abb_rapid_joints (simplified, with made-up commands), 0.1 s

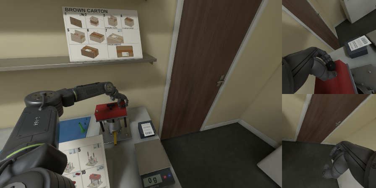R joints 128 68 -108 118 82 -74 52, 492 -269 434, 0 0 -100, 100 0 0, 17, tips 14 19 90, 14 60 91, 5 37 63, -9 34 55, -18 33 50. L joints 99 71 -111 75 112 -47 -29, 565 453 255, -3 2 -100, -91 42 4, 31, tips 14 -18 104, 21 -62 106, 5 -62 105, -8 -33 48, -18 -33 43. Torso joints 820. Base. Head 30 31. Camera 131 45 713, 74 43 -52, 50 -87 0
T_ROB_R: MoveAbsJ [127.9,67.9,-108.4,118.5,81.7,-74.3,51.6], v10, fine, tool0;
T_ROB_R: g_MoveTo 16.6;
T_ROB_R: Set_thumb [13.7,18.9,90.4];
T_ROB_R: Set_index [13.9,59.7,91.2];
T_ROB_R: Set_middle [5.0,36.6,62.6];
T_ROB_R: Set_ring [-8.7,34.0,55.4];
T_ROB_R: Set_little [-18.0,32.6,50.2];
T_ROB_L: MoveAbsJ [99.0,70.5,-111.0,75.3,112.4,-46.5,-29.2], v10, fine, tool0;
T_ROB_L: g_MoveTo 31.1;
T_ROB_L: Set_thumb [14.4,-17.9,104.5];
T_ROB_L: Set_index [20.7,-61.5,105.6];
T_ROB_L: Set_middle [5.2,-61.8,105.4];
T_ROB_L: Set_ring [-8.2,-32.9,48.5];
T_ROB_L: Set_little [-18.3,-33.3,43.4];
Set_torso [820.3];
Set_base [0.0,0.0,0.0];
Set_head [29.9,31.4];

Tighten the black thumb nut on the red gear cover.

T_ROB_R: MoveAbsJ [127.8,67.8,-108.4,118.3,81.7,-74.2,51.5], v10, fine, tool0;
T_ROB_R: g_MoveTo 16.4;
T_ROB_R: Set_thumb [13.7,18.8,90.5];
T_ROB_R: Set_index [13.9,59.8,91.3];
T_ROB_R: Set_middle [5.0,36.7,62.9];
T_ROB_R: Set_ring [-8.7,34.1,56.0];
T_ROB_R: Set_little [-17.8,32.6,50.6];
T_ROB_L: MoveAbsJ [105.5,72.5,-118.0,89.2,76.1,-44.2,31.7], v600, fine, tool0;
T_ROB_L: g_MoveTo 42.8;
T_ROB_L: Set_thumb [13.6,-12.5,104.4];
T_ROB_L: Set_index [19.8,-68.2,105.6];
T_ROB_L: Set_middle [5.2,-67.1,105.4];
T_ROB_L: Set_ring [-8.2,-32.9,52.5];
T_ROB_L: Set_little [-18.3,-34.3,47.4];
Set_head [29.8,31.4];
